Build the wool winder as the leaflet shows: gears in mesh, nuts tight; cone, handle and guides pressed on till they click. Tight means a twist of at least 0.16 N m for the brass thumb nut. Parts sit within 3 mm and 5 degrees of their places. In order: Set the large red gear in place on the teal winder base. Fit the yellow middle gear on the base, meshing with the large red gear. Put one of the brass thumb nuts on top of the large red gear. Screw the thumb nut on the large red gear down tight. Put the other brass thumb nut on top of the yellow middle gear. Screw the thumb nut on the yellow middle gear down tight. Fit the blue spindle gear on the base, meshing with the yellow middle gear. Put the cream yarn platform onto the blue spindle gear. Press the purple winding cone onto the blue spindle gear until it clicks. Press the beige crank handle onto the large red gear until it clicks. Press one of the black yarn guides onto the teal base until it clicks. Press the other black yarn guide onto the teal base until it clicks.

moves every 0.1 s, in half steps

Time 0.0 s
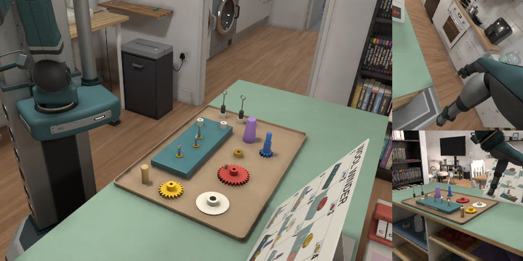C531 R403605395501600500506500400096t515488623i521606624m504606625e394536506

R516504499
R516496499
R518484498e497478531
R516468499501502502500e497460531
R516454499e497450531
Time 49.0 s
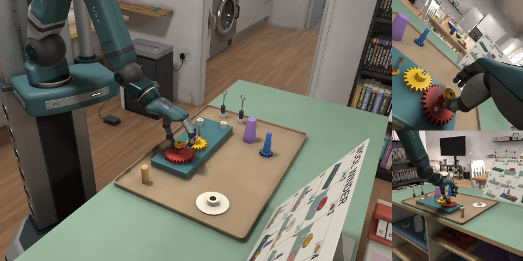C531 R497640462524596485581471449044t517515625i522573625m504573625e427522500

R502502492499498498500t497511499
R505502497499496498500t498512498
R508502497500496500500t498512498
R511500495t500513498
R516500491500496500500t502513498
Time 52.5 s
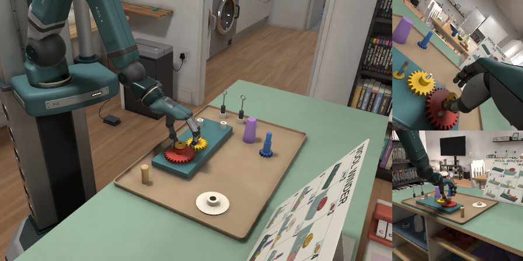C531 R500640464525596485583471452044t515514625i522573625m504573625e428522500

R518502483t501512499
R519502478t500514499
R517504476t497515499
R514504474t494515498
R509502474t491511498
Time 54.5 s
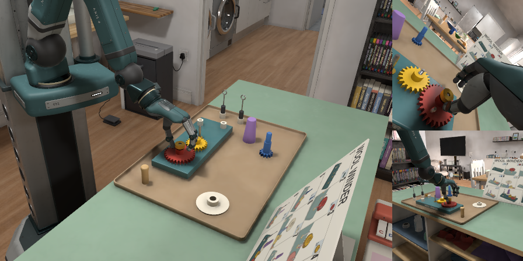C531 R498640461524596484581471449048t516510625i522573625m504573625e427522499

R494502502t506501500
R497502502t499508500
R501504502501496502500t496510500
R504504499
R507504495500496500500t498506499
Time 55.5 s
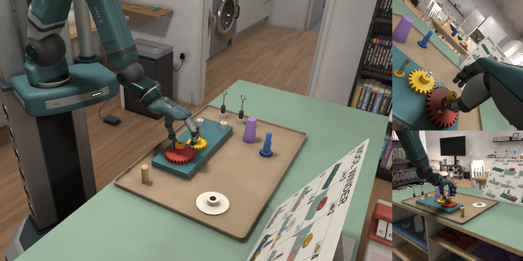C531 R499640464525596485583471451042t514516625i522573625m504573625e428522500

R505502487t502511499
R513502487t502512498
R516502484500498500500
R519502482t500513498
R519502478t497514498
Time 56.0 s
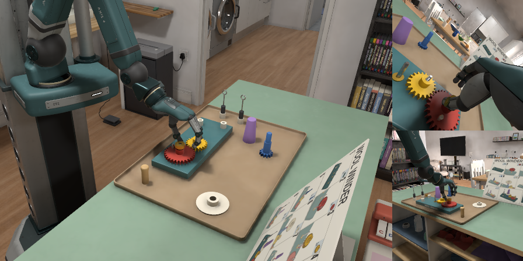C531 R502640464524596486583472452040t521519624i522573625m504573625e429523500

R516502477t494514498
R512502475t492511498
R507502475500500500500t490505499
R505502475500502500500t491500500
R500504476t495496501
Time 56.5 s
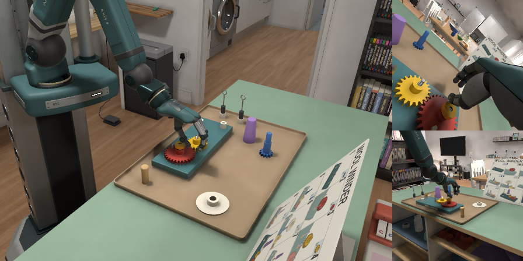C531 R505640460525596485582471451028t513531623i522573625m504573625e431524498

R496504476500502500500t497494501
R492504478t499493501
R489504481500502500500t500492501
R486504483500502500500t500491501
R483504485502502499500t500490501
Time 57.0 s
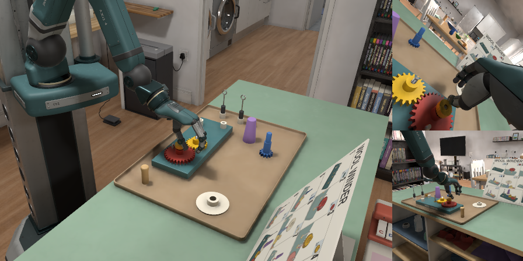C531 R504640458524596484581471449031t513528623i522573625m504573625e430524498

R479506488502502499500t501489501
R478506493t501488501
R476506497t502486502
R477506501t503484502
R476506504t505482502
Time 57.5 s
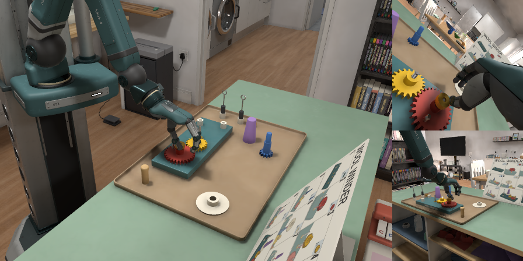C531 R500639458525596484580470449030t509528623i522573625m504573625e428523498

R479508505t507481502
R480508506t509480502
R476508511501498502500t511478502
R474510515t513475503
R475514510501498504500t516474503
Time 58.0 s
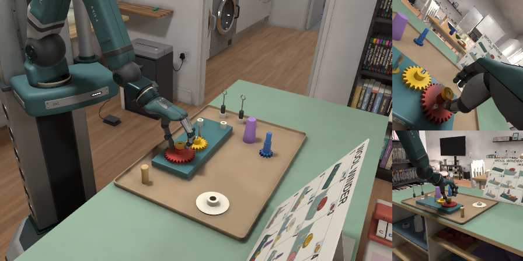C531 R496640463524596484581471450049t518509625i522573625m504573625e426522500

R486510497498496508500t505496500
R493506493496490515500t496511500
R499506496493484522500t494514499
R504506495493480525500t496511499
R504506495493478525500
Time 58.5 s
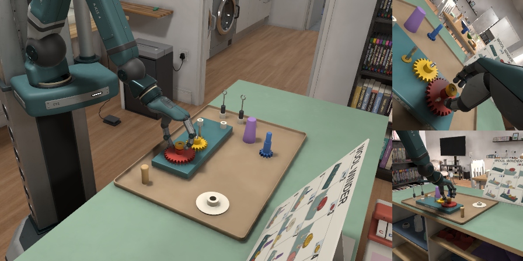C531 R495641464512597482590481460040t516518624i522573625m504573625e426521501

R503506493493478525500
R502508496494478523500t499501500
R502508496493478522500
R502508496495480518500
R500506493498488511500
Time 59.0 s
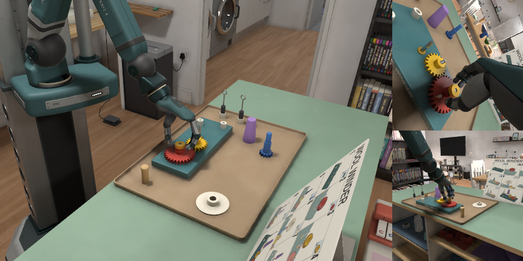C531 R496642465496597476598499479038t515520624i522573625m504573625e427521502

hold
R497504488501498502500
hold
hold
R498502489t500504500i500495500m500495500
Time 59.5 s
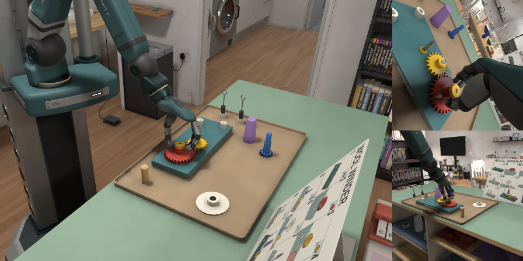C531 R496643465495597475598500480038t515520624i522573625m504573625e427522501

hold
Rt500504500i500495500m500495500
Rt500504500i500495500m500495500
Rt500504500i500495500m500495500
Rt500504500i500495500m500495500
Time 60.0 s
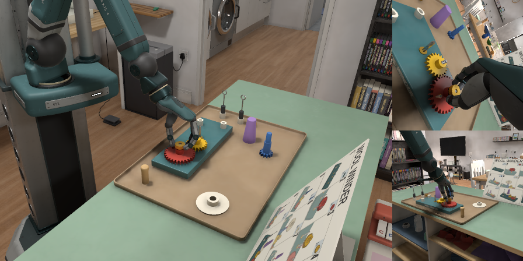C531 R496642465495597476598500480024t515526624i522565626m504565625e427521502

Rt500504500i500494500m500495500
Rt500504499i499497499m500499499
Rt501512497i499492497m501496498
Rt502521493i499487495m501494497
R497502488502502499500t502522493i499486495m501492497
R495502486508510497500t502523493i499485495m500491497
R497502485515518497500t502522493
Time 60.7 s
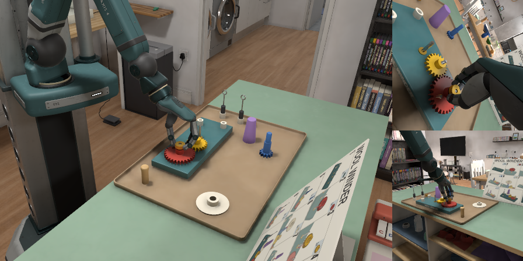C531 R496643465495597478597500478019t515529624i521563625m504564625e427522501

R496502483518524495500
R496502483518526495500
R496502483517526493500
R495502482517526493500
R495502482516526491500t506522492
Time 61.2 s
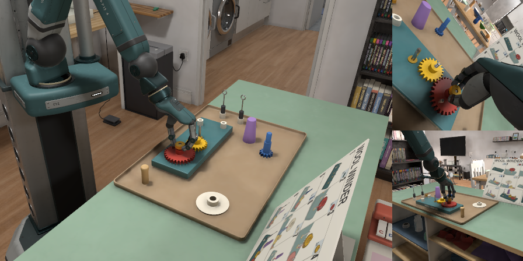C531 R496642465497600494590500457019t512529624i522562625m504564625e427522501

R493502483516524491500
R493502483511516495500t508523492
hold
hold
R494502485507510495500t509523492
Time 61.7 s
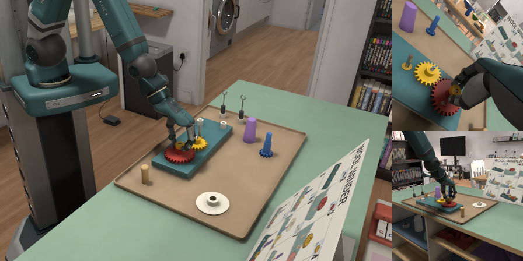C531 R496643465501600501585500447019t511529624i522562625m504564625e427522500

R493502483513522491500
R492502481516528489500t510523492
R490502482515526487500
R490502482514526488500
R489502484514524488500t503521493m501490496
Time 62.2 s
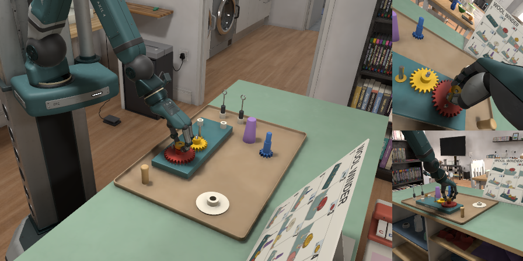C531 R497642465511599511572499431018t517530624i522561625m504564625e426522500

R489502484512522489500
R489502484510518490500
R489502484505512494500
Rt498518494m500489496
hold
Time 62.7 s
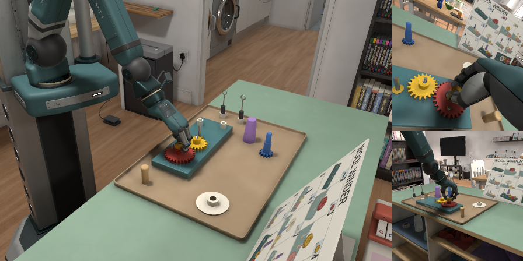C531 R497642465520597515563499422015t521532623i522559625m504564625e426522500

Rt496518494
Rt497514496i499492497m501492497
Rt499505499i500497499m500497499
Rt500499500i500501500m500501500
Rt500497500i500503500m500503500
Rt499496500i500504500m500505500
Rt495491500i499510500m500508500
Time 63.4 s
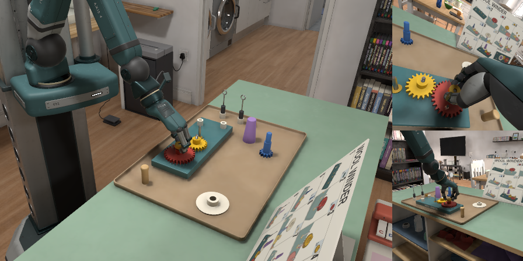C531 R496642464520597515562499422023t523527624i522564625m504567625e426522499

Rt493490500i499511500m500506500
Rt494494500i499508500
Rt497499500i499502500
Ri500499500
hold
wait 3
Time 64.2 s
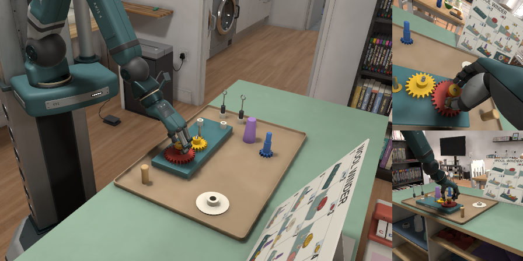C531 R496642464520597515563499422037t516521624i521573625m504573625e426521499

hold
R499504491
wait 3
R500492493t499500500
R505480497500498500500
R523470513500490500500
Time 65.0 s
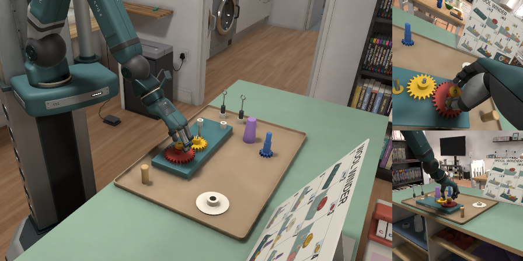C531 R497640465520597515563499422037t515521624i521573625m504573625e425521501

R545470527500484500500
R565472542497476499500
R576476554496470501500
R580480559493466500500
R582484560490466500500
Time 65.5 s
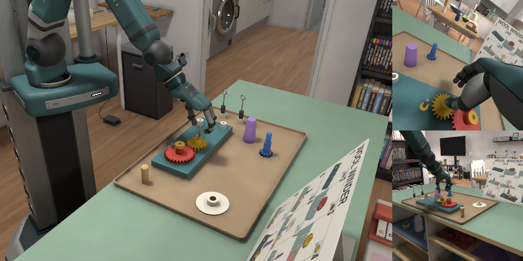C531 R513633478515598515578497437037t515521624i521573625m504573625e428521506

R582488560489466498500
R580490559489464498500
R580492559489464498500
R580494559488466496500
R582498560488466496500
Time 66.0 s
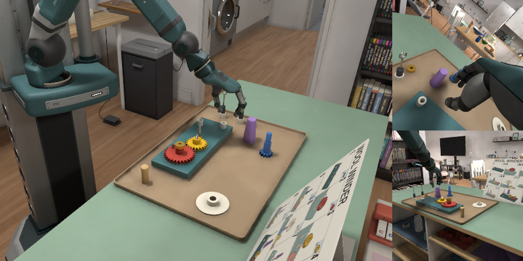C531 R534630496513599507593491464037t515521624i521573625m504573625e437525510

R582500560488466496500
R582504560489470495500
R582506560492472496500
R583512557493476497500
R582520553496478498500
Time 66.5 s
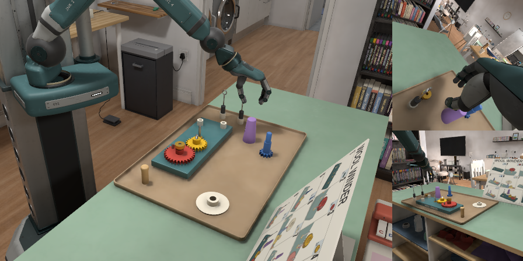C531 R555630515513599500599487490037t515521624i521573625m504573625e450534516

R574532544498484497500
R561542533501488497500
R539552514
R519558496
R506554484
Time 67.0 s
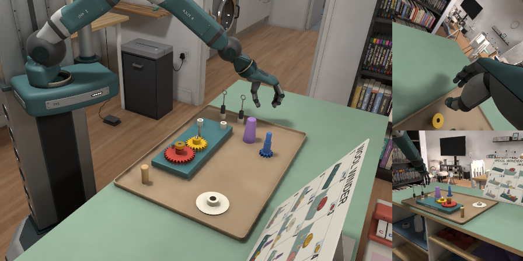C531 R568641526514599500599486498037t515521624i521573625m504573625e461546520

R502542482
R502524482
hold
R502504479
hold
R502504479
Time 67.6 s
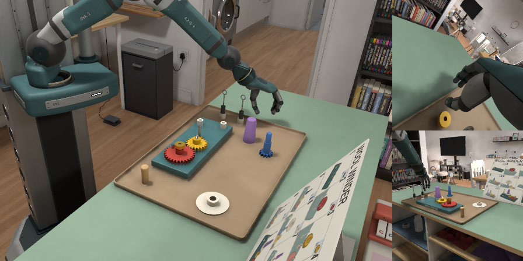C531 R568646526515599500599485498037t515521624i521573625m504573625e463548520

R502510479
R502518479
R502526479
R502530479
R502528479
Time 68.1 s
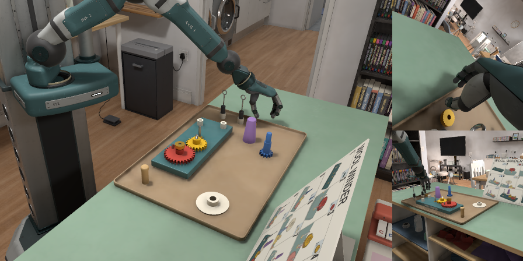C531 R568650526515599500599485498037t515521624i521573625m504573625e465550520

R502520479502498499500
R500510478
R496506476
R494504473
R491504470503500501500
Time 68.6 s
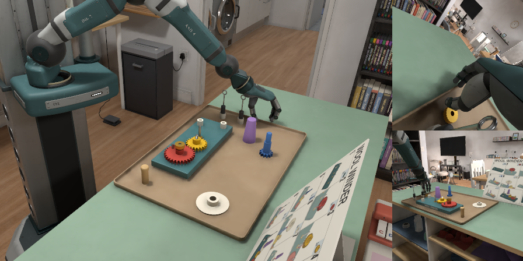C531 R567653525515599499599485498037t515521624i521573625m504573625e465551519

R488502465503502501500t500499500
R485502464
R485502464500500500500
R485504464500500500500
R484504462503502501500
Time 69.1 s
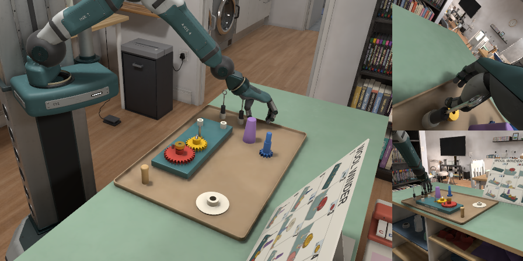C531 R563653521515599499599485496038t515520624i521573625m504573625e463548518

R484502462503502501500
R486502466
R492502471
R499494477
R501488480501498502500
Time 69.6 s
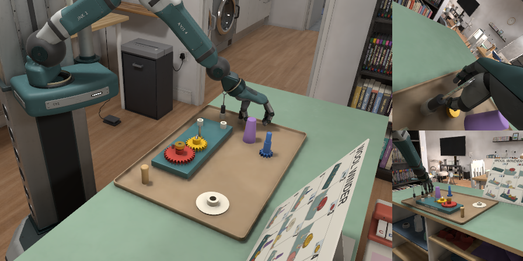C531 R560652518515599499599485494038t515520624i521573625m504573625e462546517

R490490478502500506500
R475500474503502512500
R463506467504502517500
R460506467502502518500
R468504468503502515500
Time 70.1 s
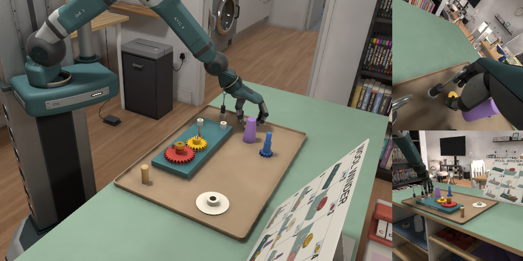C531 R553651516505600500600495492038t515520624i521573625m504573625e459543516

R478504471502500511500
R490504475502500506500
hold
hold
hold
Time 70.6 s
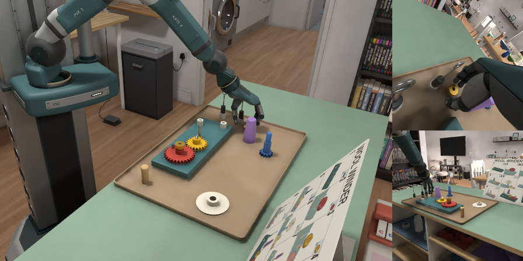C531 R549651515500600500600500491038t515520624i521573625m504573625e458542515

R505506479
R510512479
R514518478
R517518479
R512518479
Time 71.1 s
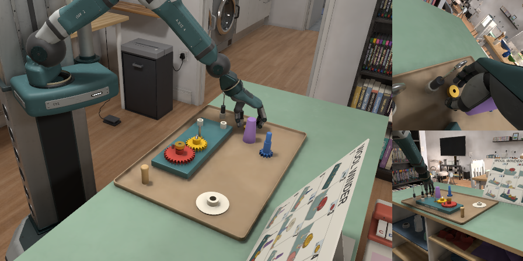C531 R552654514500600500600500491038t515520624i521573625m504573625e460544515

R505516482
hold
hold
hold
Rt500504500i500495500m500495500
hold
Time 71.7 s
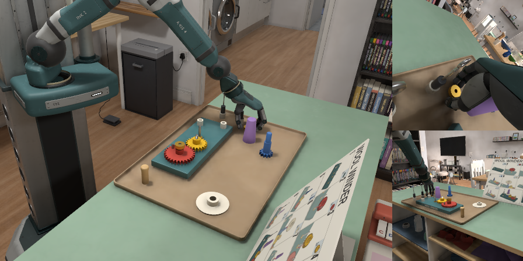C531 R552656514500600500600500491034t515522624i521571625m504571625e461546515

Rt500504500i500495500m500495500
Rt500504500i500495500m500495500
Ri500495500m500495500
Rt500503500i500495500m500495500
Rt500503500i500495500m500498500
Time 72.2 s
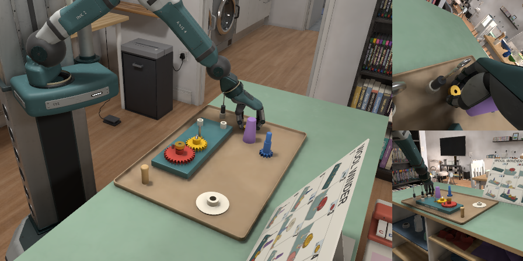C531 R552656514500600500600500491023t515526624i521564626m504564626e461546515

R501504480t500499500i500497500m500501500
Rt500504499i500497499m500498499
Rt500509498i499495498m500496499
Rt500508498i499497498m500497499
Rt500506499
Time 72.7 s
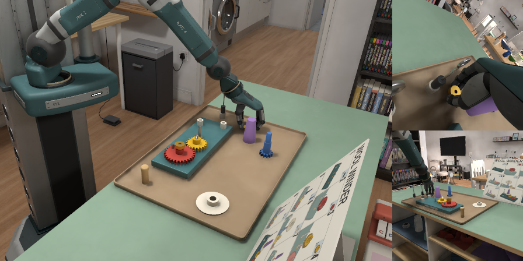C531 R552656514500600500600500491021t515527624i521562625m504564625e461546515

R502494482t500507499i500496499
R502480482t500508498i500495499
R498458480m500497499
R494436477t501509498i500494499m500496499
R486418469503502501500
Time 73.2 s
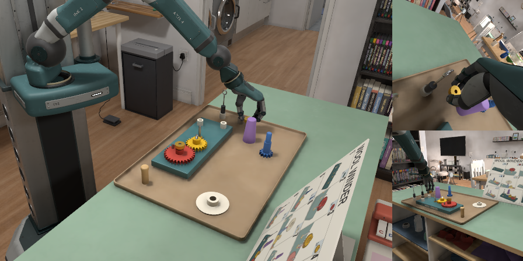C531 R552645514500600500600500491021t515527624i521562625m504564625e457541515

R474412459503504501500
R458418446503506501500
R442432433501508502500t500511498i499493498
R431454424501510502500t500512497i499492497m501495498
R423474417501512502500t501513497
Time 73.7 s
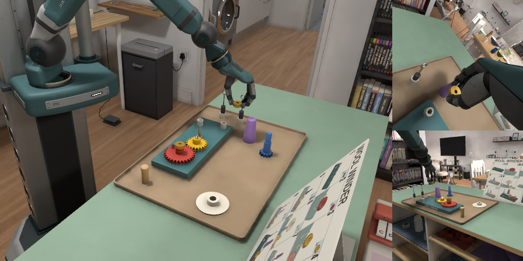C531 R538628503501600500598499483020t515527624i521561625m504563625e442528513

R418492413503514501500
R417506411503516501500
R416518412501516502500
R418526413501516502500
R425530418501516502500
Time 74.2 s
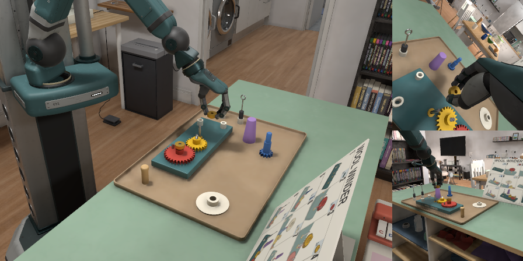C531 R518630487500600500595500468020t515527624i521561625m504563625e430521509

R434530429501514502500
R448528441500510500500
R464524454500508500500t501511497i500494498
R476516465t501509498i500495499m500496499
hold
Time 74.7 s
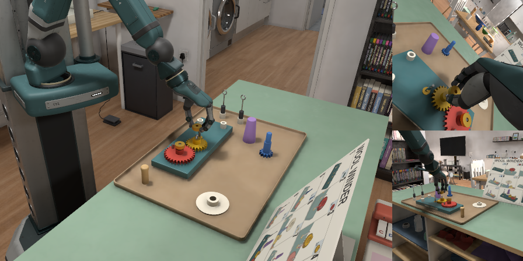C531 R508635479500600500592500461020t516527624i522562625m504564626e427521506

hold
hold
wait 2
R498502482
hold
R498502482
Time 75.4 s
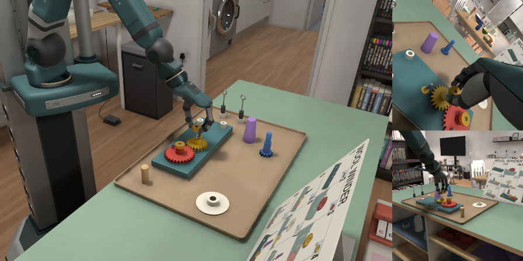C531 R508635478500600500592500461020t516527624i522562626m504563626e427521506

hold
hold
R498508487502500499500
R498514487501500497500
R498518487499498496500
R497516488
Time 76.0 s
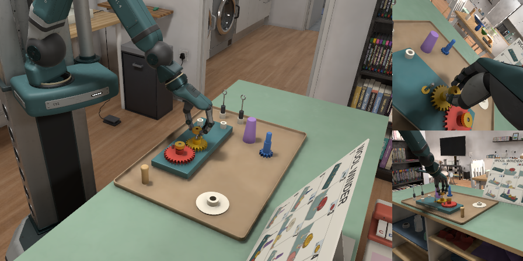C531 R509637478502600499592498461020t516527624i522562626m504563626e428521506

R497516488
R498514487
R497514485
R497514485
R497512485
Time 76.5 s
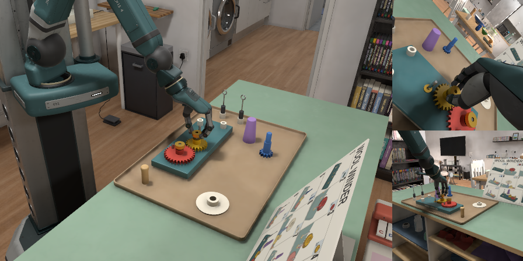C531 R509641478502600499592498461020t516527624i522562626m504563626e431522505

R497510485
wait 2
R497504485t500507499i499496499m500497499
Rt500502500i500499500m500499500
Rt500499500i500501500m500501500
Rt500497500i500503500m500503500
Rt500495500i500505500m500505500
Rt500492500i500511500m500509500
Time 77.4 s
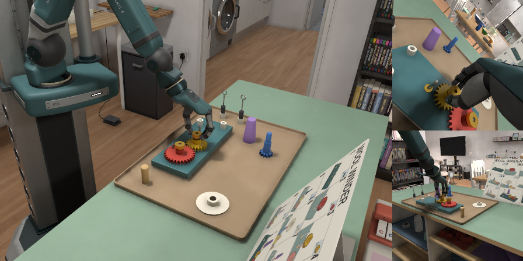C531 R509641478502600499592498461027t516524625i522565626m504566626e431523504

Rt500496500i500508500
Rt499499500
hold
hold
R497502485501498497500
R494500487495500486500
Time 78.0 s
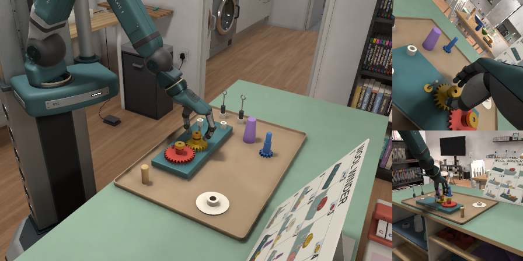C531 R509641478503600499592497461038t515520625i522573626m504574626e431523504

R491496487491500472500
R488494489487500467500
R490494490487498467500
R504498488492498478500
R517502486
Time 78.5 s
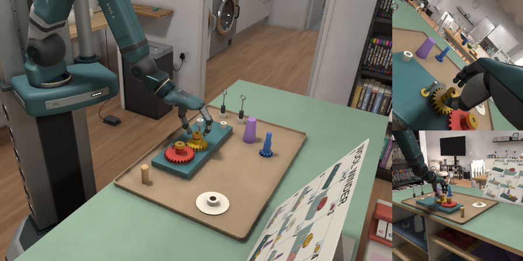C531 R509639478526596489588472463038t515520625i522573626m504574626e430522505

R523504484
R521504481500498500500
R520504479t501505499m500499499
R520504479t500508499
R519506478t498512499
